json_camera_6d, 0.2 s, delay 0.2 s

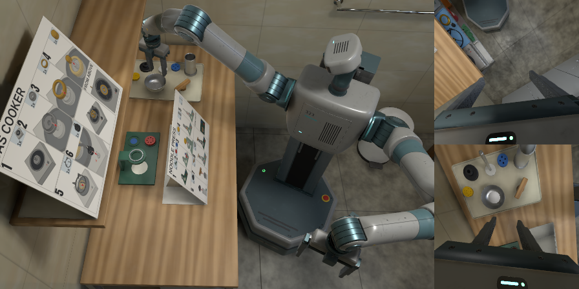R -274 -343 1749, -1 52 85, 90 38 -22, 59. L 317 363 1160, -4 54 84, 89 40 -22, 128. Base. Camera 1505, 4 -54 -84
{"right": {"position": [-0.274, -0.343, 1.749], "rotation": [0.442, -0.761, 0.474, 0.897, 0.382, -0.223], "gripper": 0.059}, "left": {"position": [0.317, 0.363, 1.160], "rotation": [0.450, -0.741, 0.499, 0.892, 0.396, -0.217], "gripper": 0.128}, "base": [0.000, 0.000, 0.000]}

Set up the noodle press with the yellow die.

{"right": {"position": [-0.249, -0.449, 1.790], "rotation": [0.441, -0.756, 0.483, 0.897, 0.381, -0.223], "gripper": 0.059}, "left": {"position": [0.317, 0.363, 1.160], "rotation": [0.451, -0.740, 0.500, 0.892, 0.397, -0.217], "gripper": 0.128}, "base": [0.000, 0.000, 0.000]}
